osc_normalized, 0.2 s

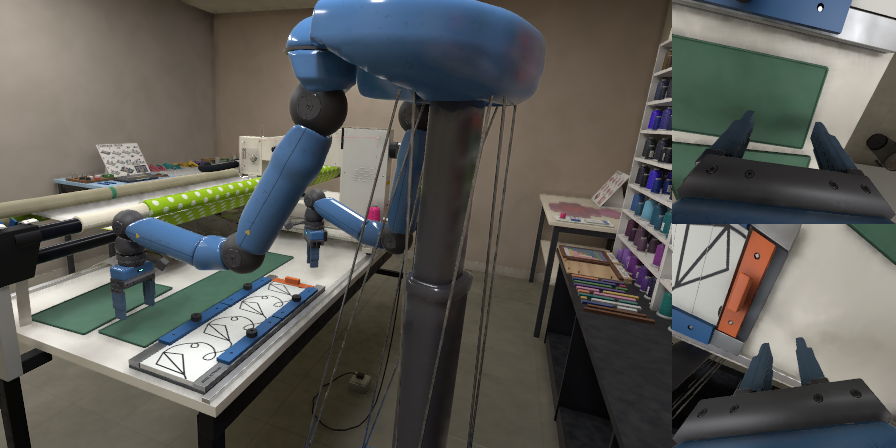R 424 -189 928, 0 0 -100, 82 -57 0, 34. L 538 383 919, 0 0 -100, -26 97 0, 80. Base. Camera -460 854 1422, 58 -77 -25, -79 -61 5

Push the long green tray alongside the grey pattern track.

[0.000, 0.000, 0.000, 0.000, 0.000, 0.000, 0.27, -0.002, 0.001, 0.043, 0.000, 0.000, 0.000, -0.69, 0.000, 0.000, 0.000]
